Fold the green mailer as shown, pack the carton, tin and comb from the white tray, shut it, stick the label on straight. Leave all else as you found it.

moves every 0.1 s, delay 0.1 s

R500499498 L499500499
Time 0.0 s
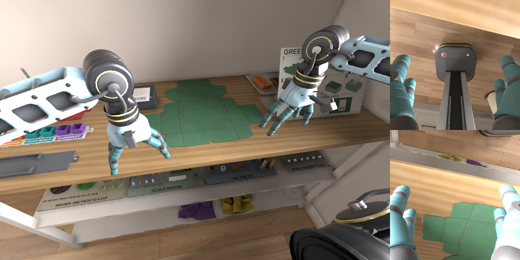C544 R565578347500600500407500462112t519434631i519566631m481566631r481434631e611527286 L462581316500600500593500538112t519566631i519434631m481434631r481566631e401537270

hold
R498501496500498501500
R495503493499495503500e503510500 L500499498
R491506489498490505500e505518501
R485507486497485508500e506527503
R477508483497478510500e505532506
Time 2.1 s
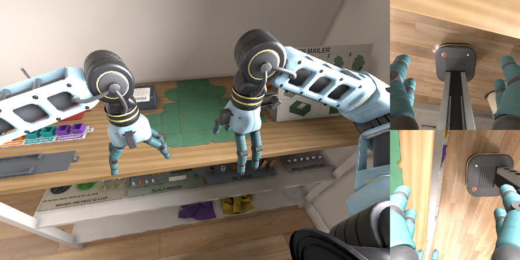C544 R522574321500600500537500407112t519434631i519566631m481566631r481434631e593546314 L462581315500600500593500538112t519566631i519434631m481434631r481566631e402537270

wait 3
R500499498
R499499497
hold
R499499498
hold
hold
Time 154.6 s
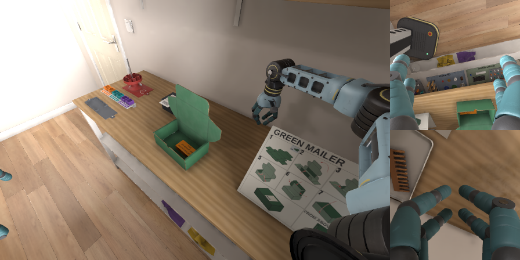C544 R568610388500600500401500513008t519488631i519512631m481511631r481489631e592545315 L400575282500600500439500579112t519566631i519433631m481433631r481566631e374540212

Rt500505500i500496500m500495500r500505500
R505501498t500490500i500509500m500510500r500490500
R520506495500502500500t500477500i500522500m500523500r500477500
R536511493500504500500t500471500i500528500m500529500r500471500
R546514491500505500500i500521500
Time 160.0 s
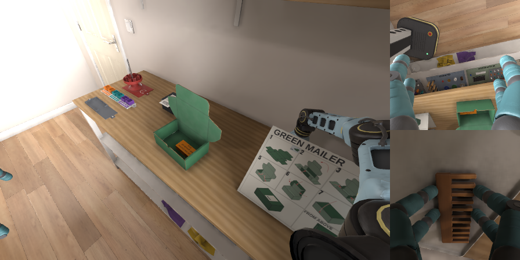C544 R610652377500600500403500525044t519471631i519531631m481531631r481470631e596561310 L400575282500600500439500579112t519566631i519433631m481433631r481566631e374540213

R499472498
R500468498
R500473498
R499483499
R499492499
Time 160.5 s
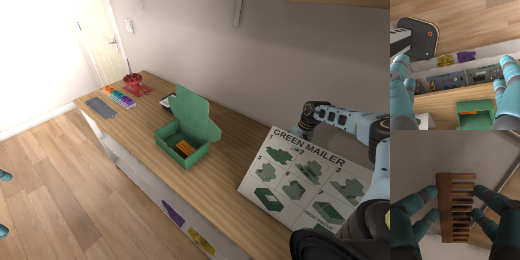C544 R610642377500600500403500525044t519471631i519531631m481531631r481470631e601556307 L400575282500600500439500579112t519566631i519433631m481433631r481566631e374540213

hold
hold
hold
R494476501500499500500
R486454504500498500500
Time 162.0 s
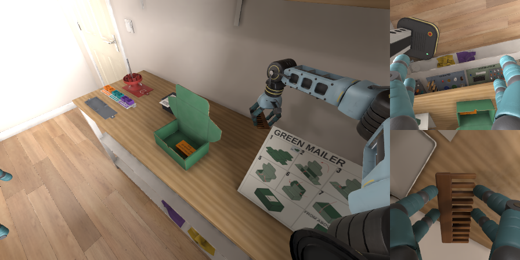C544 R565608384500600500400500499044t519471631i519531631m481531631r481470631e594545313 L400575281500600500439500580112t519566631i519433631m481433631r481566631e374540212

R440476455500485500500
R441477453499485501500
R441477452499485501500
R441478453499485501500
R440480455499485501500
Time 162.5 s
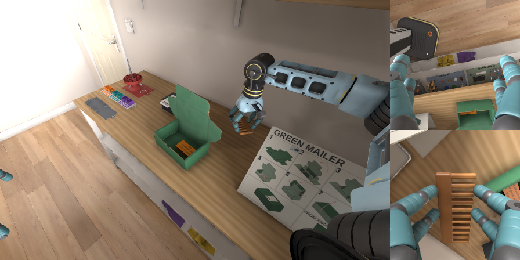C544 R540598366501600501403501477044t519471631i519531631m481531631r481470631e595542312 L400575282500600500439500579112t519566631i519433631m481433631r481566631e374540213

R438484458499484501500e476488516
R434496469499481501500
R431510482499479500500
R431524496499477501500
R434534508499477501500
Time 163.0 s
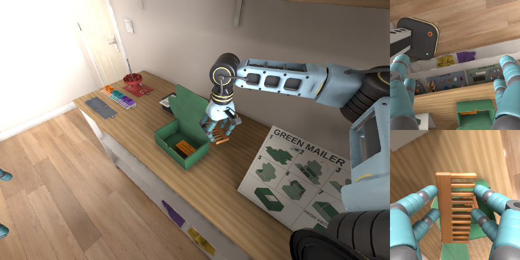C544 R513596353501600501412501453044t519471631i519531631m481531631r481470631e584538319 L400575282500600500439500579112t519566631i519433631m481433631r481566631e374540213

R443543520499479501500
R454549530500483501500
R468552538501488501500
R480552542501492501500
R489547540501494501500
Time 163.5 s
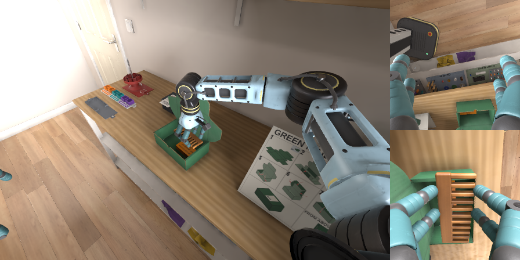C544 R492614363501600499427500432044t519471631i519531631m481531631r481470631e561544328 L400575281500600500439500580112t519566631i519433631m481433631r481566631e374540212

R493539534501496501500
R497526522
R500513511502499501500
hold
R502501501
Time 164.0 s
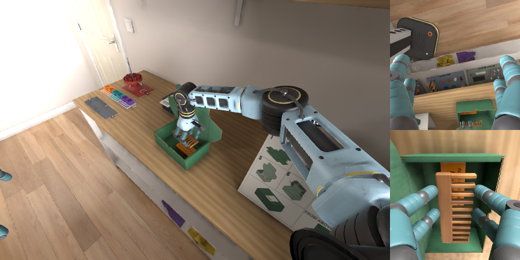C544 R489626374501600499430500428044t519471631i519531631m481531631r481470631e548553328 L400575281500600500439500579112t519566631i519433631m481433631r481566631e374540212

hold
hold
R500517500
R500534500
R501547500
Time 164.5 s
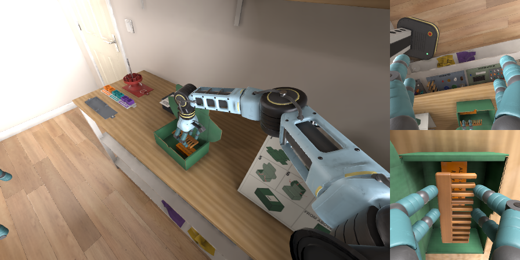C544 R489629375500600500430500428044t519471631i519531631m481531631r481470631e548554328 L400575281500600500439500579112t519566631i519433631m481433631r481566631e374540212

R502549500
R502538499
R501524498
hold
hold
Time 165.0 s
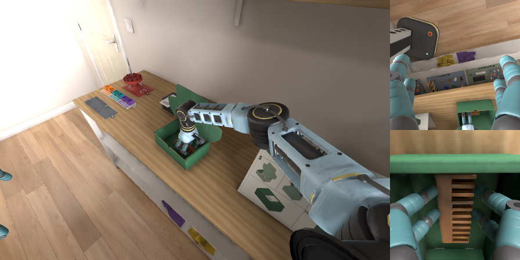C544 R489646375500600500430500428044t519471631i519531631m481531631r481470631e542563326 L400575281500600500439500580112t519566631i519433631m481433631r481566631e374540212

R501500499
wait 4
R502500499
R503500499
hold
hold
hold
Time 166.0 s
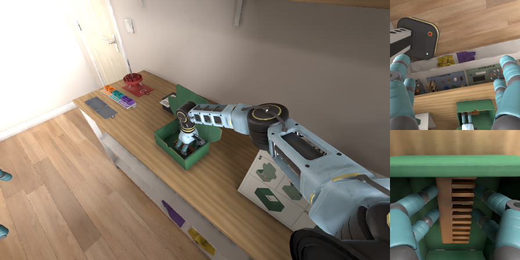C544 R489646375500600500430500428044t519471631i519531631m481531631r481470631e543563326 L400575281500600500439500580112t519566631i519433631m481433631r481566631e374540212

Rt500508498i500487497m500488497r500513497
R501499499t500503499i500496499m500496499r500504499
R501497499t500499500i500501500m500501500r500499500
R501492499t500497500i500503500m500503500r500497500
R502470499t500495500i500505500m500505500r500495500
R502445498t500493500i500506500m500506500r500494500
R504428491500502500500t500495500i500503500m500504500e524458506
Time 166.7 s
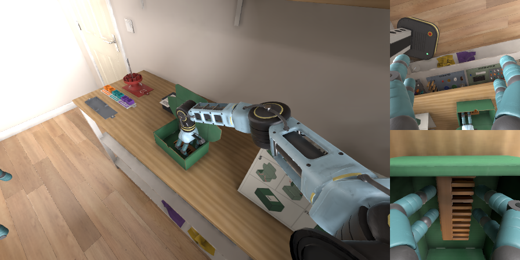C544 R489643375500600500430500428051t519468631i519534631m481534631r481467631e544561327 L400575281500600500439500580112t519566631i519433631m481433631r481566631e374540212

R506423481500505500500e529457504 Le500500502
R511426469499510500500r500499500e536459500
R517431461499514500500
R531438460499521500500
R546446464499528500500
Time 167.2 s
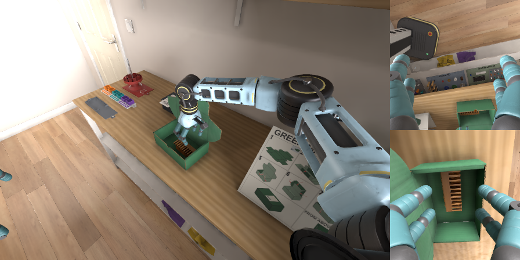C544 R492613367500600501424500435059t519463631i519537631m481537631r481463631e558545328 L400575281500600500439500579112t519566631i519433631m481433631r481566631e374540212

R560454473499533500500
R569462482498536500500
R574476497498532500500
R575490511498527500500
R573505526499520499500
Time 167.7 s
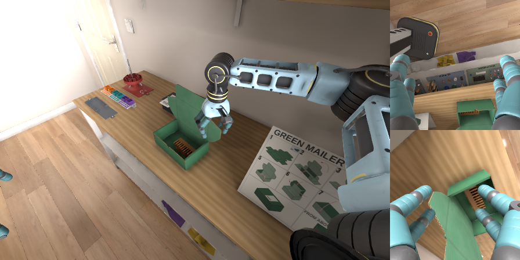C544 R515595357499600501403499474059t519463631i519537631m481537631r481463631e583538320 L400575282500600500439500579112t519566631i519433631m481433631r481566631e374540213

R570516536499516499500
R567522542499513499500e513508491
R566525545500512499500e506507496
R566525545501511499500e500505501
R567525544501511499500e496508504
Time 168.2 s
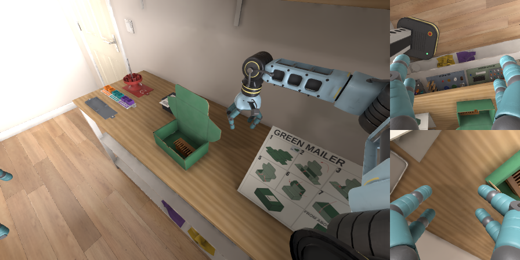C544 R543600372499600499400499498059t519463631i519537631m481537631r481463631e593542314 L400575282500600500439500579112t519566631i519433631m481433631r481566631e374540212

R569525540501511499500
R571525532502513498500
R575522517504520497500
R578520500507528495500
R579517485508533494500
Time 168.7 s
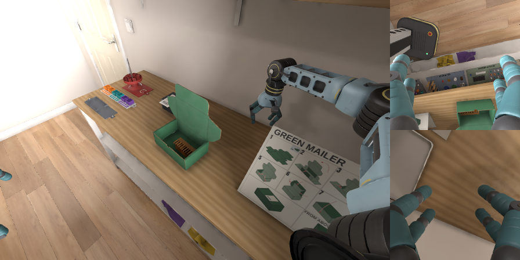C544 R571610388500600500401500516059t519463631i519537631m481537631r481463631e593545314 L400574281500600500439500579112t519566631i519433631m481433631r481566631e374540212

R578516476509535493500
R576515472509535494500
R575515471509535494500
R574516471508535494500
R573518472508534494500
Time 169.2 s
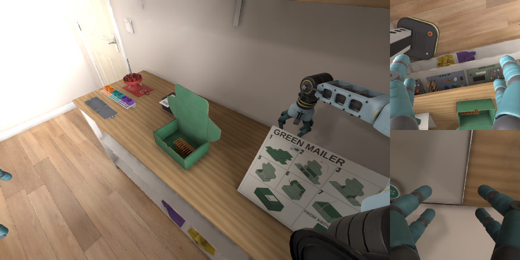C544 R604618381510599510421502562059t519463631i519537631m481537631r481463631e607548300 L400574282500600500439500579112t519566631i519433631m481433631r481566631e373540213

R572524474506530494500
R569531476505525495500
R566537479503520495500
R561539481502516495500
R553536484502513496500
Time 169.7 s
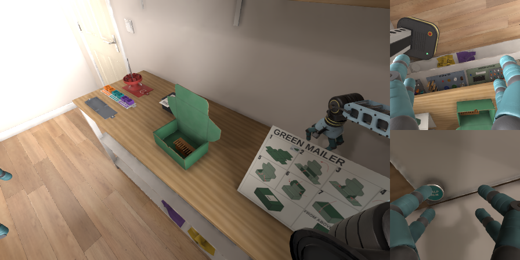C544 R634629371522597511453500588059t519463631i519537631m481537631r481463631e611551293 L400574282500600500439500579112t519566631i519433631m481433631r481566631e373540213

R543530487502510496500
R528519492501507497500
R514509496
hold
hold
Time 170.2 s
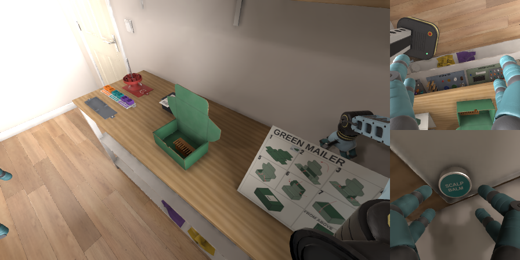C544 R651641367527596509467500594059t519463631i519537631m481537631r481463631e607554299 L400574282500600500439500579112t519566631i519433631m481433631r481566631e373540213

hold
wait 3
R497498499
hold
hold
hold
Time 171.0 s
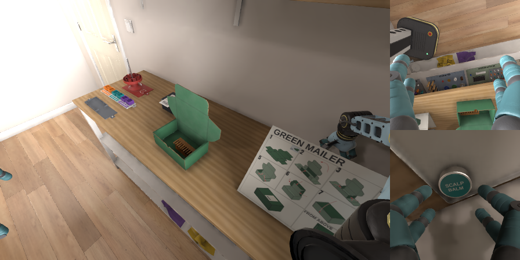C544 R651641367528596509467501594059t519463631i519537631m481537631r481463631e607554299 L400574282500600500439500579112t519566631i519433631m481433631r481566631e373540213

hold
R501507499500494501500
R502514500500490501500
R502521501500489501500
R502524501500492501500e485516516
R501521500
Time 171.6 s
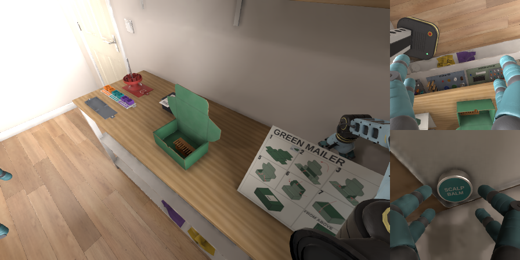C544 R652645367526596511459500591059t519463631i519537631m481537631r481463631e606556301 L400574282500600500439500579112t519566631i519433631m481433631r481566631e373540213

R500514500
R500507499
hold
hold
hold
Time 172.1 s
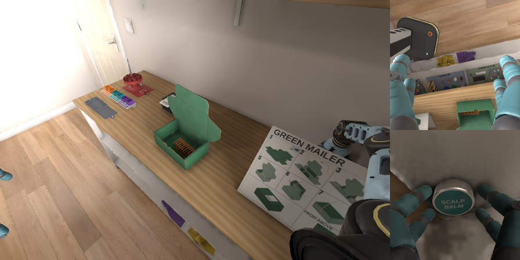C544 R652651367525596512456500590059t519463631i519538631m481537631r481463631e602561304 L400575282500600500439500579112t519566631i519433631m481433631r481566631e374540213

hold
Rt500505500i500495500m500495500r500505500
hold
Rt500505500m500495500r500505500
Rt500505500i500495500m500495500r500505500
Rt500505500i500495500m500495500r500505500
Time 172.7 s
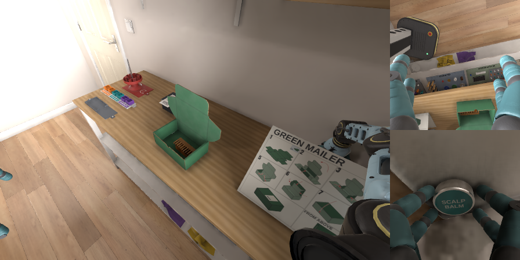C544 R652651368525596512456500590052t519467631i519535631m481533631r481468631e602561304 L400575282500600500439500579112t519566631i519433631m481433631r481566631e374540213

Rt500505500m500495500r500505500
Rt500505500i500495500m500495500r500505500
Rt500500501m500495500r500505500
R499501499t500499500i500500501m500501500r500505500
Rt500502499i500497500m500497499r500503499
Rt500506499i500492499m500491498r500508498
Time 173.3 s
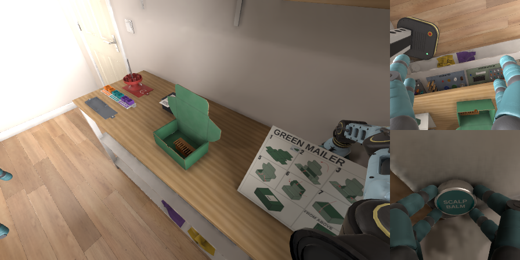C544 R652651368525596512456500590045t519470631i519531631m481529631r481473631e602561305 L400575282500600500439500579112t519566631i519433631m481433631r481566631e374540213

Rt500510498i500487498m500486497r500513497
R499499499i500486497m500486497r500513496
R499496499r500512497
R499490498r500511497
R498482497m500489497
